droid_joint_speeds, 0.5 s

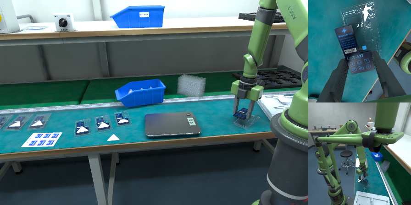R joints 48 47 125 0 10 46, 221 -242 38, 1 0 -100, -99 14 -1, 48. Camera 23 581 490, 57 -69 -45, -78 -63 -2

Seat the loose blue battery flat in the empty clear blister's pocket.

[0.04, 0.01, 0.04, -0.03, -0.05, 0.08, 0.57]
